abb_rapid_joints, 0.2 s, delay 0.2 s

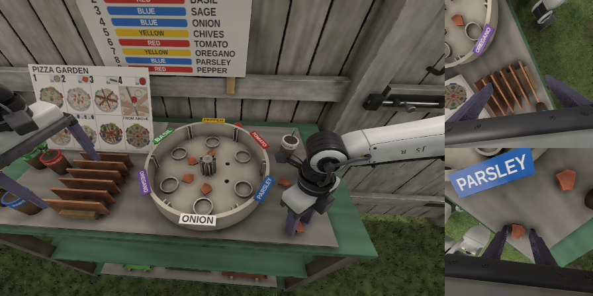R joints 102 49 -125 124 -92 70 45, 324 -229 26, -12 -7 -99, 44 -90 0, 50. L joints 125 62 -124 108 -76 83 -76, 427 327 169, 0 0 -100, -90 44 0, 128. Torso joints 374. Base. Head -5 46. Camera 150 -7 524, 69 -6 -72, -9 -100 0
T_ROB_R: MoveAbsJ [102.2,49.5,-124.5,124.0,-91.7,70.4,45.3], vmax, fine, tool0;
T_ROB_R: g_MoveTo 50.4;
T_ROB_L: MoveAbsJ [125.0,62.0,-124.3,108.3,-75.9,82.6,-75.6], vmax, fine, tool0;
T_ROB_L: g_MoveTo 128.0;
Set_torso [374.0];
Set_base [0.0,0.0,0.0];
Set_head [-5.1,46.0];

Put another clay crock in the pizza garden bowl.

T_ROB_R: MoveAbsJ [102.1,49.4,-124.4,123.6,-91.0,70.6,44.7], vmax, fine, tool0;
T_ROB_R: g_MoveTo 10.4;
